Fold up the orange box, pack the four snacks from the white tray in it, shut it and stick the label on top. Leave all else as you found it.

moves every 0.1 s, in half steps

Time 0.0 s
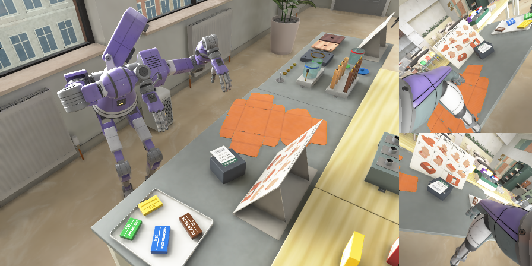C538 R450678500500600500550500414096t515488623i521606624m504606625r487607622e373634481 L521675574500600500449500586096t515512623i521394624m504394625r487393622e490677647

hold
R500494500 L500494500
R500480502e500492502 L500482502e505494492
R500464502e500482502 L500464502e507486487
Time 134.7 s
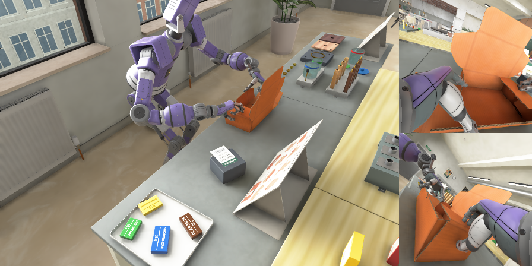C538 R544707551567573514567432529047t515516625i524577625m506578625r490540566e423688528 L578708605460561431414502551096t514526617i522411629m506394626r490460566e528693706

R502502500500498502500t500502500i499499500m500498500 Li499490498m500504501
R506506499498490504500t500505500i499500500m500495500e513488487 Lt500499501i499490498m500504501
R510508497497478506500t500505500m500499500 Li498490498
R510508497495472510500t500505500 Lm500506501
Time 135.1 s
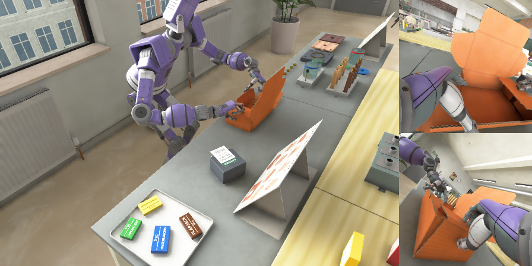C538 R545707551564574520566434537042t515520625i523578625m506577625r490540566e425687526 L578708605461561431414502551096t514524618i523407628m505394626r490460566e528693706

R510508497495476514500t500505500 Li498492498
R508510497493480515500t500505500m501500500 Lm501507502
R506510499493480515500t500505500 Li497493498
R508512499490480517500t500505500i501500500m501500500 Lm502508502
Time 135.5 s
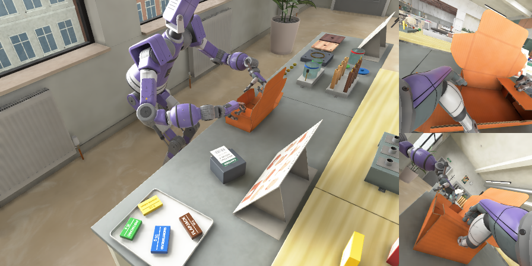C538 R546707550555580525564441548040t515525625i523579625m506580625r490540566e432686525 L578708605461561431414502551096t514524618i523406628m504394626r490460566e528693706

R508514499488480521500t500505500 Lm502508501
R508516501488480525500t500504499i500498500m500498500 Lt500502499i496493498m502509501
R510520501486480527500t500506498i499495500m500496500r500500499
R508524503483482529500r500500498e551474490 Lm503510501
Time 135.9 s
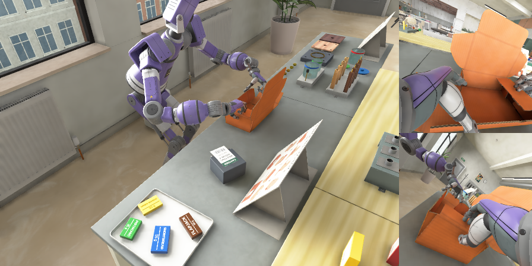C538 R547706549538589525563455563034t515530624i523580625m506579623r490540565e442682523 L578708605461561431414502551096t514525618i523405627m504394626r490460566e528693706

R508528503481484528500e551472492 Li496494498
R508532503479484530500 Lm503511501
R506536503477486532500i500496500r500500499 Li495494498m503511501
R504540502477490530500
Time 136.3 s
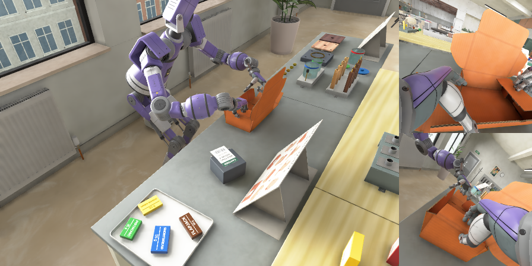C538 R548705549521596518562473574032t515531623i523579625m506576622r490540564e452675521 L578708605461561431414502551096t514525618i522406627m504395626r490460566e528693706

R502544502479492528500 Lm504511501
R502548500480494526500 Lm504512501
R500550500478494526500t500503499i500496500m500500502 Li495496498
R498552498482496523500t500505499i500496501m500500503r500501499 Li495497499
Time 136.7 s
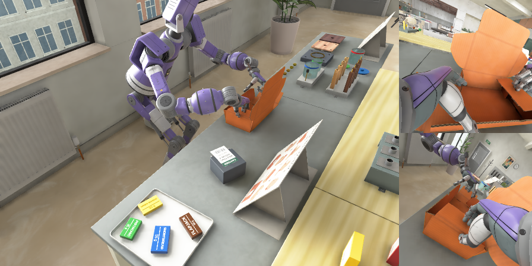C538 R548704549510599510561486578031t515531623i523578624m507574622r490540563e459672521 L578708605461561431414502551096t514525618i522406627m504398626r490460566e528693706

Ri500495501 Li494498499m504511501
R493556493491500509500t501506499m500500503 L502506496i494500500
R489558489495500506500 Li494500500m504507501
R489556489i500495501 Li494501500m504505501
